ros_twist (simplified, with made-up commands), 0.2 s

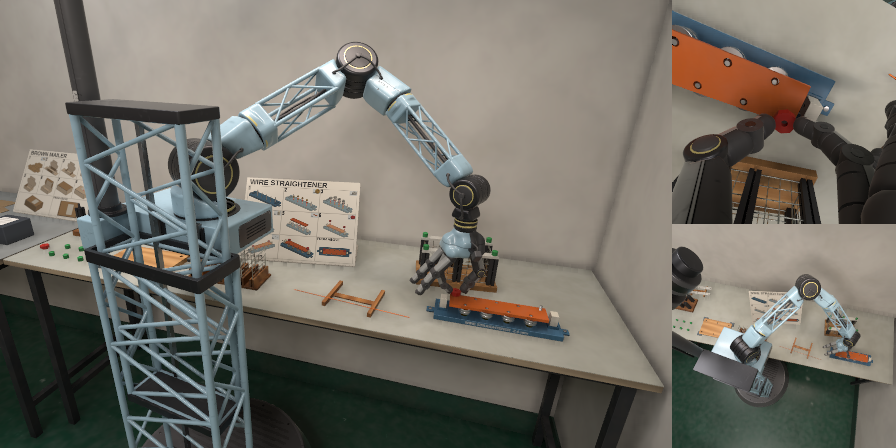R 372 -596 81, 0 -1 -100, -45 90 -1, 20, tips 0 -22 176, 30 113 166, 0 21 178, -30 116 164. Base. Camera -694 -687 653, 85 38 -36, 41 -91 2

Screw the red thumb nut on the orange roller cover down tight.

twist: {linear: {x: 0.001, y: -0.003, z: 0.000}, angular: {x: 0.00, y: -0.01, z: -1.56}}
gripper: {position: 0.005}
thumb: {thumb_x: 0.000, thumb_y: 0.000, thumb_z: 0.000}
index: {index_x: 0.000, index_y: 0.000, index_z: 0.000}
middle: {middle_x: 0.000, middle_y: 0.000, middle_z: 0.000}
ring: {ring_x: 0.000, ring_y: 0.000, ring_z: 0.000}
cmd_vel: {linear: {x: 0.000, y: 0.000}, angular: {z: 0.00}}
